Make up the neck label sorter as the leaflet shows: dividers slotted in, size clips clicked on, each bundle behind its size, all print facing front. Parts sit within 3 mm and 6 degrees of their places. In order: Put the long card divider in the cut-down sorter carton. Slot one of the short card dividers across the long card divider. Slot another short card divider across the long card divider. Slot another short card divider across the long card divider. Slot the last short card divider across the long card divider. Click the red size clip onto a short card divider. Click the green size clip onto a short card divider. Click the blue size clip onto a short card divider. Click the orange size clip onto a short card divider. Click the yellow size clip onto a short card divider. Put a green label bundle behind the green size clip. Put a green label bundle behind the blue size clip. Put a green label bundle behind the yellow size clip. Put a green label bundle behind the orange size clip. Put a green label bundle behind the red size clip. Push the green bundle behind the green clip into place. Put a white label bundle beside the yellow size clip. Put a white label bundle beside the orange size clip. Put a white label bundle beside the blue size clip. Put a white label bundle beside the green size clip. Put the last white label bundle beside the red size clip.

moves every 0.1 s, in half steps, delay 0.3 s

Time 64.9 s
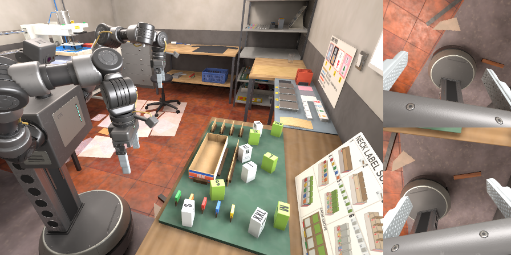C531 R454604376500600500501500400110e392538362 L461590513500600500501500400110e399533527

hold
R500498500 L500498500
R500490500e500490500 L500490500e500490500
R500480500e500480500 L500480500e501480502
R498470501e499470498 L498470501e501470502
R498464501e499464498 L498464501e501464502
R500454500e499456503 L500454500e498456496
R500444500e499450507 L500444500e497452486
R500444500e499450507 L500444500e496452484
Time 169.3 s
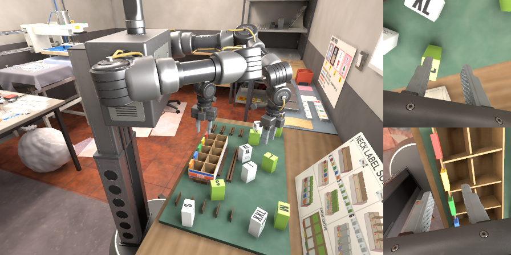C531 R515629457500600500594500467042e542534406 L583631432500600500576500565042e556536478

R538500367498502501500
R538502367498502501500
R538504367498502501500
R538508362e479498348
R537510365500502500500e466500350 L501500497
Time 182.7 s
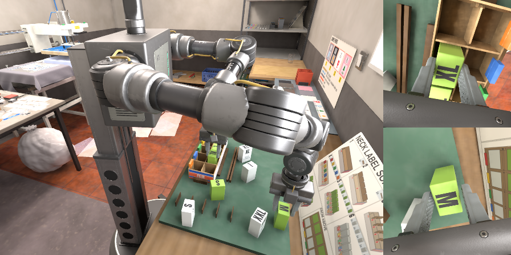C531 R573644358500600500593500462042e532542326 L522643426500600500406500534033e553544469

R500500500500500500460 L500502500500500500510
R500500500500500500460 L500502500500500500509
R500500500500500500460
R500500500500500500490
R500492500500500500490 L501490502
R500480500500500500490 L501478502
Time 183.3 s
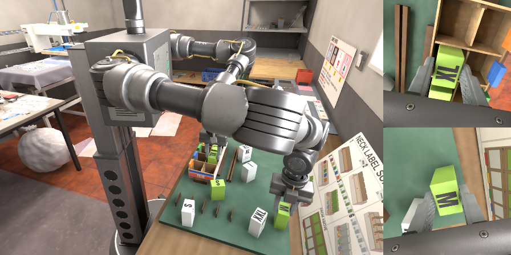C531 R573644358500600500593500462034e532542326 L522643426501600500406500534042e553544469

R496456509 L500462500e497462499
R490428523 L498448501
R480408551 L508450507500506500500
R466402581500498500500e508436523 L526468520500514500500
R455418607e518442543 L552488538500530500500
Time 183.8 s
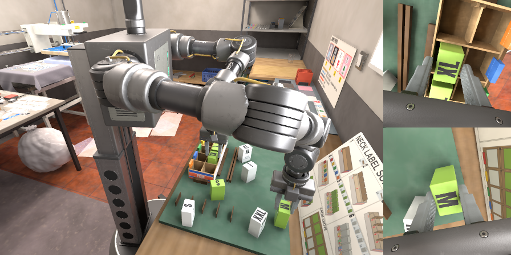C531 R572639359500600500592500462033e531538325 L523638426501600500406501534042e552538469

R452442620 L581498559500544500500
R450470624499498503500 L600502574500556500500
R450488624e536476585 L609500578500562500500
R447498623501498502500e535476597 L612500579500564500500
R448500620501498502500e532486600 L609500578500564500500
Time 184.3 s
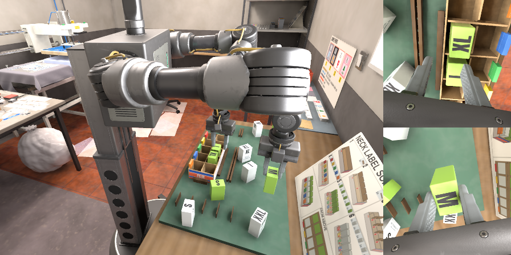C531 R563619381501600500593499463033e536526335 L534633434501600500416501554042e557532484

R447500623e530498600 L610500580500564500500
R449502622500498500500 L612498579500564500500
R449504622 L612500579500564500500
R449506622500498500500 L611504577499564498500
R447508623 L613506581499564498500e499510546
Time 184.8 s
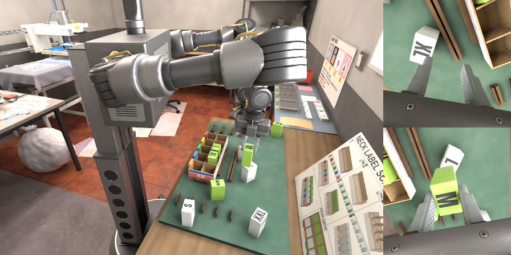C531 R550619411499600500593500464033e544524360 L562633454500600500456500590042e559528506

R447508623500496500500 L613506581501564497500e502534542
R453508613 L607508579502564499500e502538530
R460510596 L609510578500564500500e503538514
R470508568 L611510577500564500500e505540497
R483506536 L606510573502562499500e507550474
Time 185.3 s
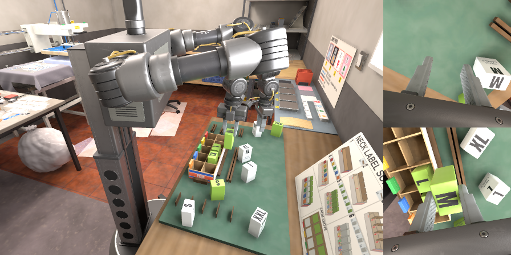C531 R538621442500600499594500466033e545527390 L590634473500600500509500600042e559532516

R494502514 L588508560502552499500e506550461
L563506542501536497500e502542465
L534502523501522497500e503532476
L514500509e504512486
hold
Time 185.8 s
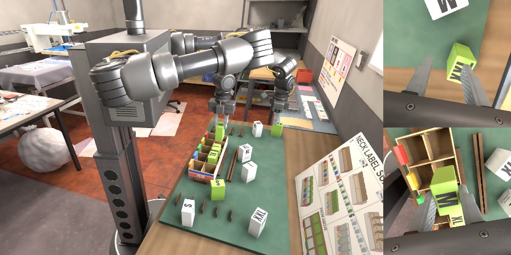C531 R533622454500600499594500467033e543529400 L614636491499600500555501584042e560543511

hold
L499500498500500500500
hold
hold
R499516498 L499512498500498500500
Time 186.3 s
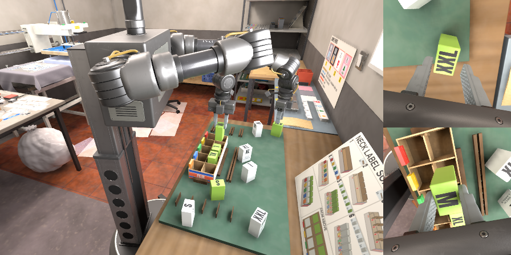C531 R533622454500600499594500467033e543529400 L617636493500600500560500580042e560545509

R499536498502498499500 L499524498
R499558498 L499536498500498500500
R499570498 L500538500
R499572498e499552512 L498528501
R498562501e501542511 L500510500
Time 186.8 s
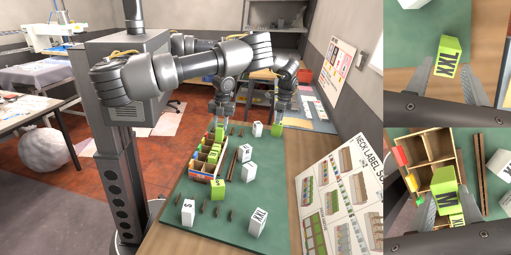C531 R533627454500600500594500467033e544534400 L617640493500600500560500580042e560548508

R498546501e497530506
R497532499
R499516498
L500500500
hold
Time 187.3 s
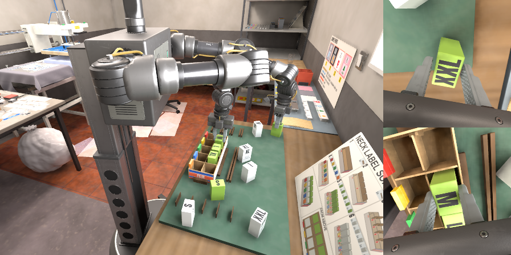C531 R532642454500600500595500467033e544544402 L617644493500600500559500581042e560550506

hold
R500502500500500500510 L500500500500500500460
R500502500500500500509 L500500500500500500460
L500500500500500500460
R500500500
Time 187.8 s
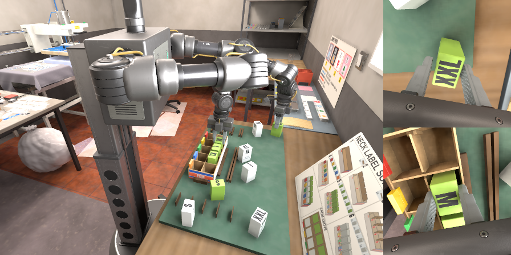C531 R532643454500600500595500467033e544544402 L617644493500600500559500581040e560550507

R500490500 L500492500
R500478500 L500480500
R502454499 L495454496500496500500
R501426497 L482426487500490500500
R502406483 L461406469500480500500
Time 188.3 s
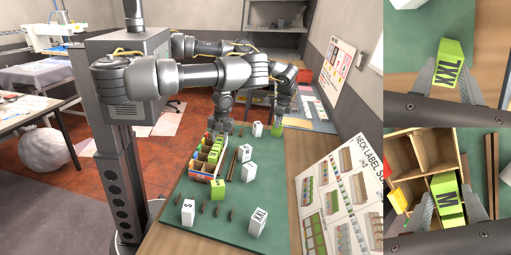C531 R532642454500600500595500467042e544543402 L617643493500600500559500581033e560549507

R503406458 L433402445500466500500
R507426424e507436419 L412418427500454500500e492438545
R512454390e508454392 L400444417499446503500e492452524
R517480369e505472373 L394472411499442503500e496462500
R518494362 L394490411499442503500e499476485
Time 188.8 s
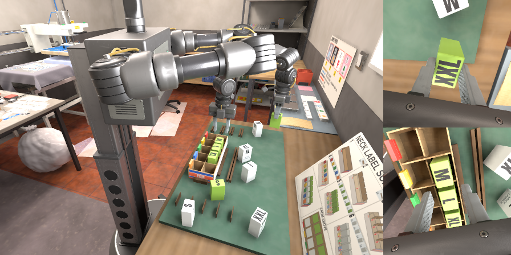C531 R533622446500600500595500467042e545528392 L605623484501600500541500591033e559533519

R518500362 L392498410499442503500e501480468
R516500363 L390500411499442503500e503490458
R514502364 L390500411499442503500e503494446
R516504363 L390502411501442502500e502492436
R518508362 L390502411501442502500e500494423
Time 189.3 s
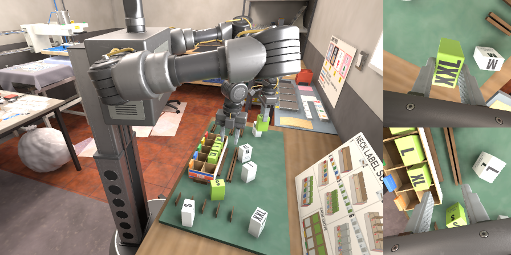C531 R538619413500600500595500467042e544524359 L580619462501600500493500600033e559526515

R516510363 L390502411501442502500e498500420
R515510365 L393502412498442501500e491496405
R514510373 L394504414498442501500e486496401
R513510391 L392506415500442500500e483508394
R509506423 L392508415501442502500e479522396
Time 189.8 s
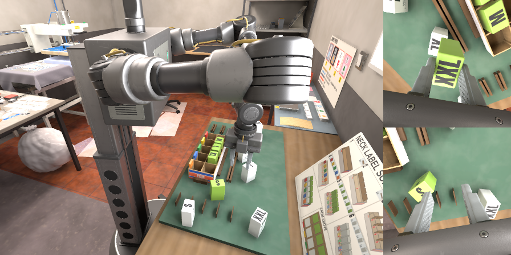C531 R542621380500600500595500468042e531525326 L553619441500600500446500584033e558525496

R508502455 L394508415500442500500e470518391
R504500482 L401508419498444501500e459500393
R501500497 L415506432498452501500e458494407
L435506449498464501500
L459506470500478500500
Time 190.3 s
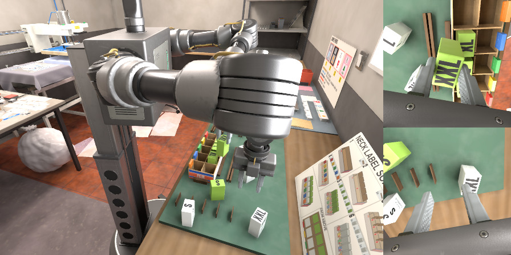C531 R544623362500600500595500468042e521526313 L527621419500600500413500549033e552527469

L484504486
hold
hold
hold
L498500501
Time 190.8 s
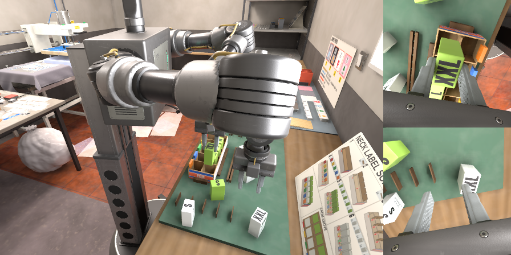C531 R544623362500600500595500467042e521526313 L518622412500600500406500533033e547528459

hold
L500502500
L500516500
L498534501
L498556501
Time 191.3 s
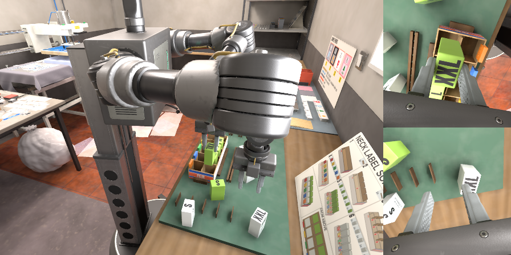C531 R544623362500600500595500467042e521526313 L518622412500600500406500533033e547528459

L498570501
L500572500
L500564500
L500546500
L498532501
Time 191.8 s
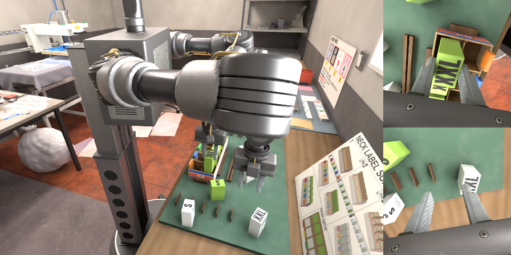C531 R544623362500600500595500467042e521526313 L518636412500600500406500533033e547539457

L498516501
hold
hold
L500502500500500500510
L500502500500500500509
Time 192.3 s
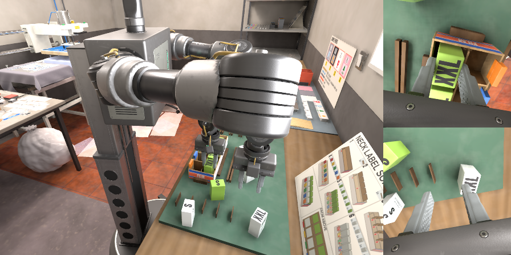C531 R544623362500600500595500467042e521526313 L518643412501600500406500533033e546544456

hold
hold
L500496500
L500484500
R499498503500498500500 L500466500
R496494514500484500500 L501438502
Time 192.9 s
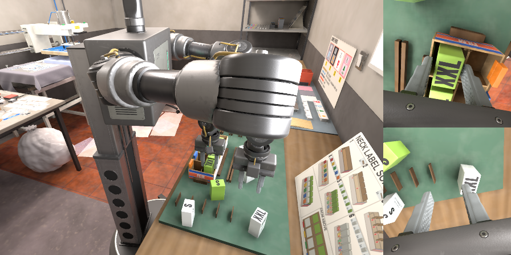C531 R544623362500600500595500467042e521526313 L518644412500600500406500533043e546545456

R491492530500466500500 L504416507
R483492558500436500500 L515412528500498500500
R477498585500410500500 L526424554500496500500
R474504597500396500500 L546452587500494500500
R475512594500396500500e554502582 L560478609500492500500e541464612
